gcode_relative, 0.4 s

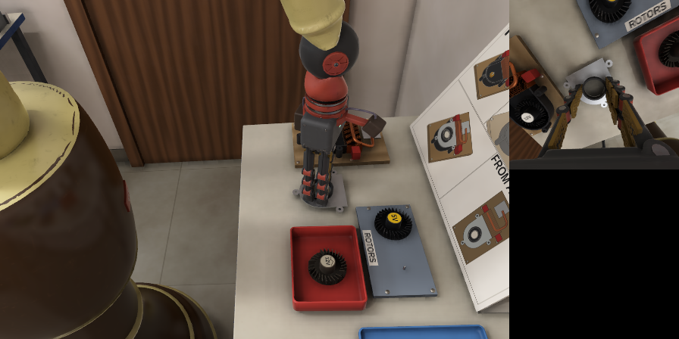R 556 -75 30, -1 0 -100, -65 -76 1, 45. Camera 348 -575 625, 12 69 -71, 96 -25 -8

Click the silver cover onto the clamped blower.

G91 G1 X13.7 Y35.2 Z45.4 A0.0 B0.0 C0.0 S35.6
